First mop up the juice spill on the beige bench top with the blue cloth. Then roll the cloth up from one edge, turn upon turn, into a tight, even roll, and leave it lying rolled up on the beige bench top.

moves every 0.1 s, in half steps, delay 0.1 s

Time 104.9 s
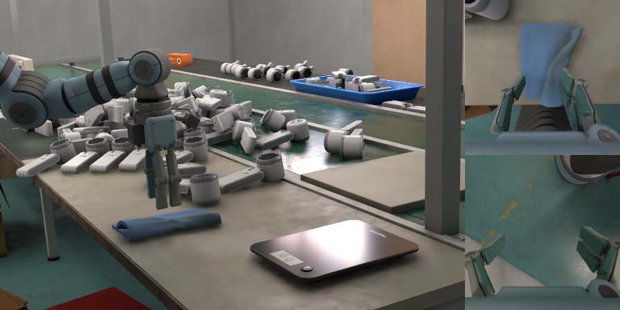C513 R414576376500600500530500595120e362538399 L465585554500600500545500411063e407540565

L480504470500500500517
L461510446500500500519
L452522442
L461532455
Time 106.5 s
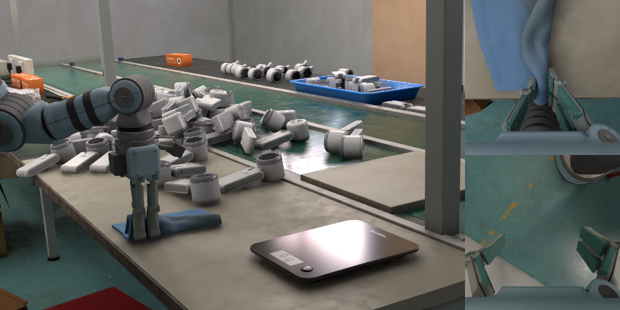C513 R415576376500600500530500595120e362538399 L459594537500600498546499411014e401548554

L496498507462500481500
L494496510461500480500
L494494510462500481500
L494494510462500481500
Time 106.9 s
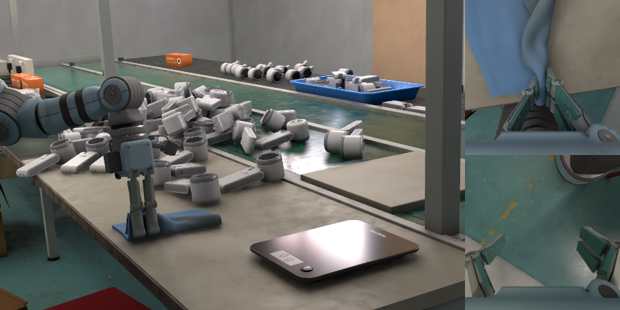C513 R414576376500600500530500595120e362538399 L458594538513596475544472415009e392546571

L493496512462500481500
L493496512462500481503
L492496514468500484500
L492496518478500490511
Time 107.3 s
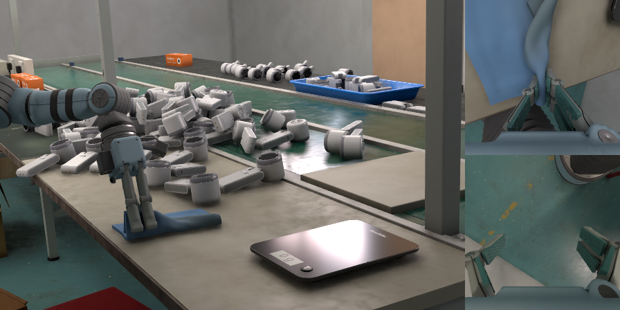C513 R414576376500600500530500595120e362538399 L456593541526583450537444426012e384540586

L492496518502500501500
L490496517521500512510
L491498516532500516500
L493500517536500518510
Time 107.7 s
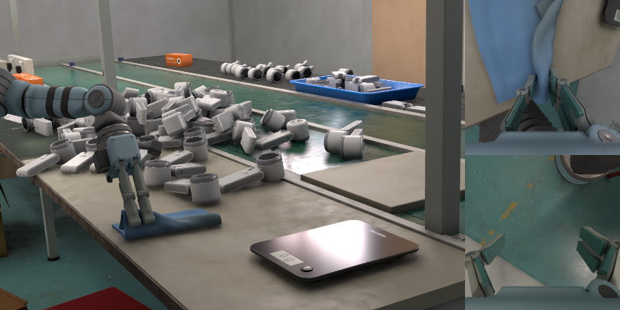C513 R414576376500600500530500595120e362538399 L455592544523586455539449423030e385539587

L494502515538500519500
L493502517536500518517
L492500518534500517500
L489496519531500517516
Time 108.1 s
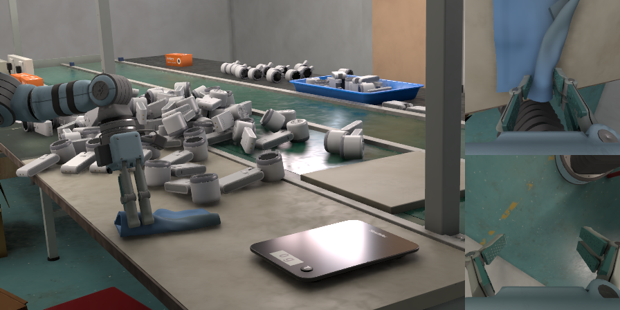C513 R415576376500600500530500595120e362538399 L453593547512597477544474414053e390543578

L492486514526498515500
L501474507522498510500
L526462503518500508500
L546458503516500509500
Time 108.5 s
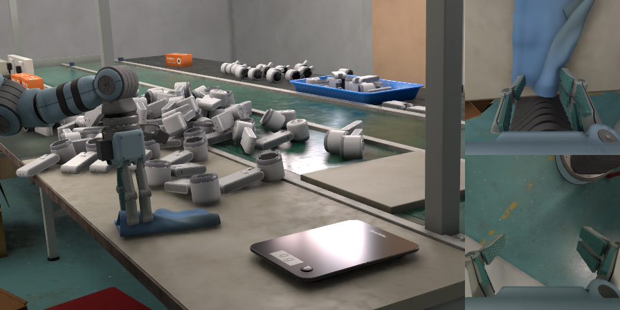C513 R414576376500600500530500595120e362538399 L454588550502600496545495411062e397544570

L537472503
L516488500
hold
hold
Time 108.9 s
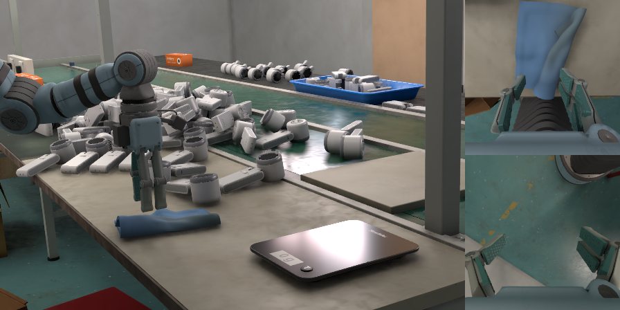C513 R415576376500600500530500595120e362538399 L459584550499600499546500411062e403543566

hold
hold
L500500500500456500500
L500500500500414500500
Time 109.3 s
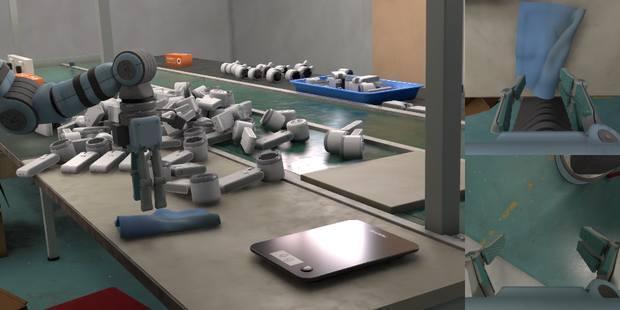C513 R415576376500600500530500595120e362538399 L459584550500600499554500416062e403543566

L499500502500392500500
L500500500500390500500
L500500500500388500500
L500500500500390500500
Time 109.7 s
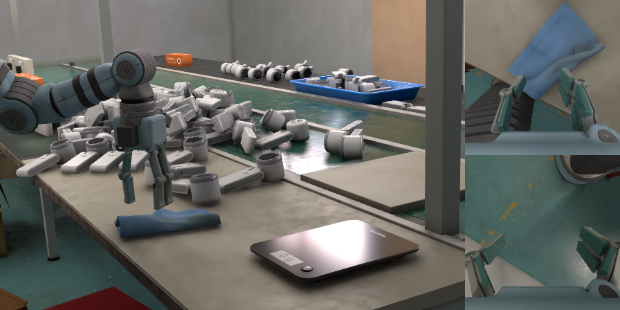C513 R414576376500600500530500595120e362538399 L459584550500600499595500469062e403543566

L498500499500390500500
L498498499500388500500
L500498500500392500500
L500500500499390502500
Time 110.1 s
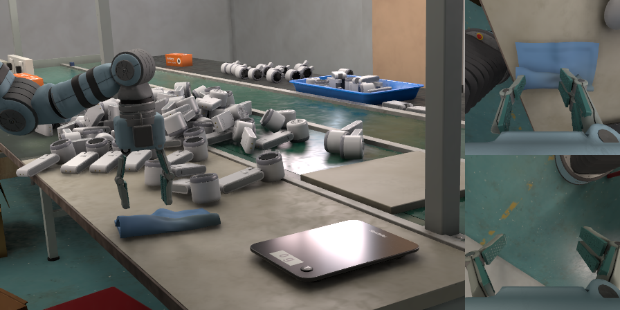C513 R414576376500600500530500595120e362538399 L459584550501600500584499554062e402543566

L500500500499392502500
L500500500500392500500
L500500500500390500500
L500500500500390500500
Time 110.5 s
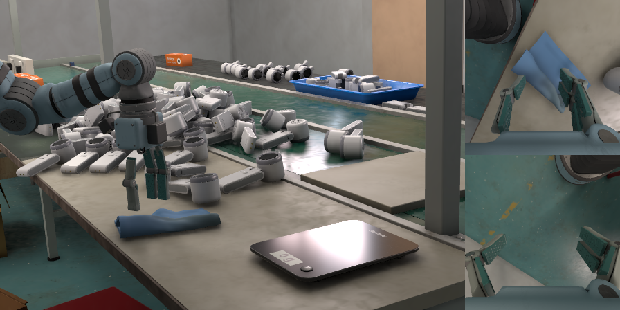C513 R415576376500600500530500595120e362538399 L459584550500600500530500595062e403543565

L500500500500392500500
L500500500498398499497
L506500497486434492500
L512498491475472484497
